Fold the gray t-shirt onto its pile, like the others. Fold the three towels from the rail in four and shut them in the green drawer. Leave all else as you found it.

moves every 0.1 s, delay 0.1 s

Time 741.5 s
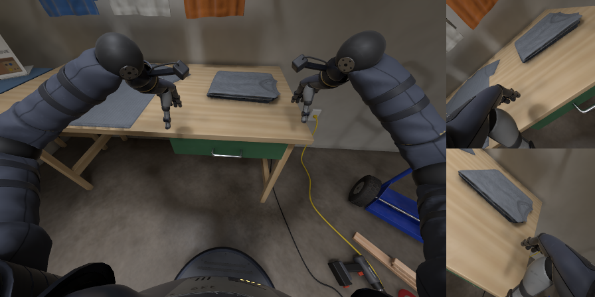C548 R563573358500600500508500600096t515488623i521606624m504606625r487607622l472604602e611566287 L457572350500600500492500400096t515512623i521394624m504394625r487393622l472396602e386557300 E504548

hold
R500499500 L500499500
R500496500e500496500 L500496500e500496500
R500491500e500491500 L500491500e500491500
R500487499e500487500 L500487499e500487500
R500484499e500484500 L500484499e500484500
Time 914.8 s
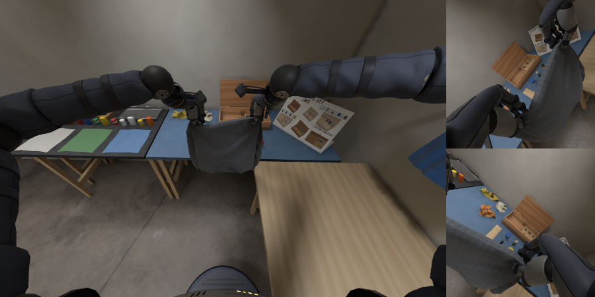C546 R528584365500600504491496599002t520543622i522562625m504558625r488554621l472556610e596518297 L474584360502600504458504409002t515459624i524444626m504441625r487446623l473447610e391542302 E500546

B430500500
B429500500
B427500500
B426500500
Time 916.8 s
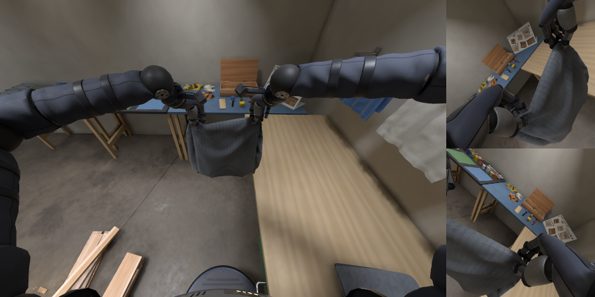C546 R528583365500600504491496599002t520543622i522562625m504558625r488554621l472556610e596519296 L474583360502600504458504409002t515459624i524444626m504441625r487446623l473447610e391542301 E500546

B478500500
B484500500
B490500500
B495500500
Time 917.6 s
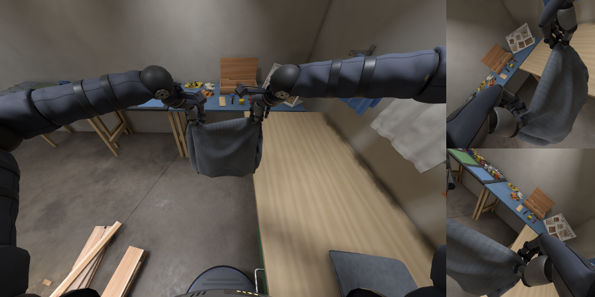C546 R528584365500600504491496599002t520543622i522562625m504558625r488554621l472556610e596518294 L474584360502600504458504409002t515459624i524444626m504441625r487446623l473447610e391541298 E500546

B500500491
B500500490
B500500488
B500500486
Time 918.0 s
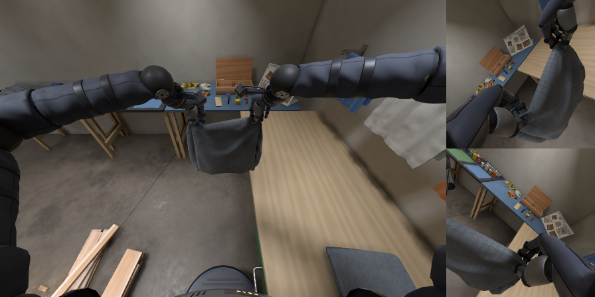C546 R528584365500600504491496599002t520543622i522562625m504558625r488554621l472556610e596519295 L474584360502600504458504409002t515459624i524444626m504441625r487446623l473447610e391542299 E500546

B500500485
B501500485
B500500484
B500500483
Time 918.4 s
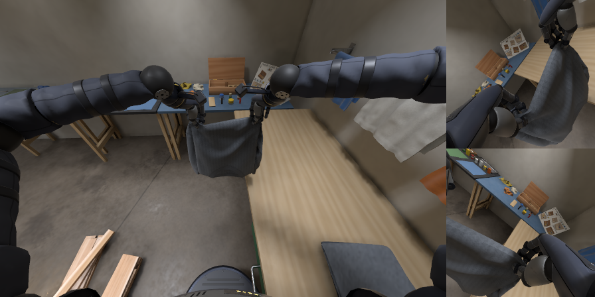C546 R528584365500600504491496599002t520543622i522562625m504558625r488554621l472556610e596518295 L474584360502600504458504409002t515459624i524444626m504441625r487446623l473447610e391542298 E500546

B500500483
B500500483
B500500483
B500500483
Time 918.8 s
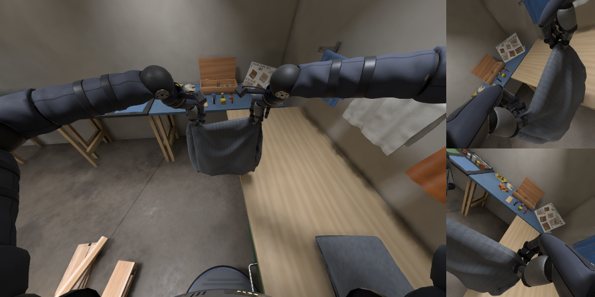C546 R528584365500600504491496599002t520543622i522562625m504558625r488554621l472556610e596518295 L474584360502600504458504409002t515459624i524444626m504441625r487446623l473447610e391542298 E500546

B500500484
B500500485
B500500486
B500500487
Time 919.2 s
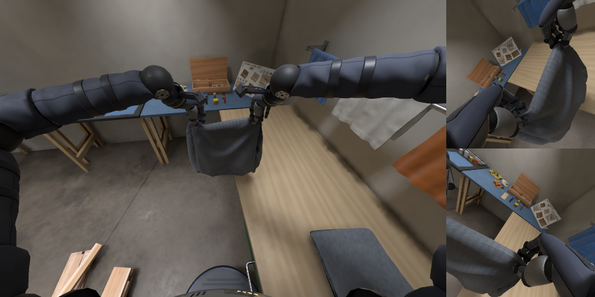C546 R528584365500600504491496599002t520543622i522562625m504558625r488554621l472556610e596518295 L474584360502600504458504409002t515459624i524444626m504441625r487446623l473447610e391542298 E500546

B500500488
B500500490
B500500492
B500500494
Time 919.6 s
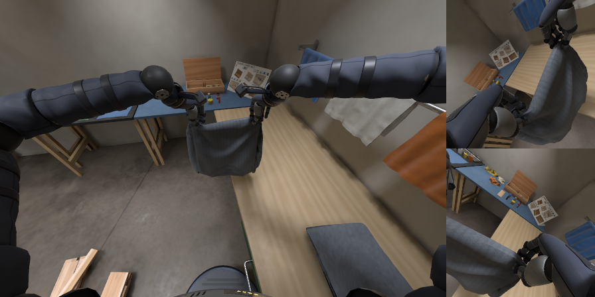C546 R528584365499600504491496599002t520543622i522562625m504558625r488554621l472556610e596518294 L474584360502600504458504409002t515459624i524444626m504441625r487446623l473447610e391542299 E500546

B500500496
hold
hold
hold
hold
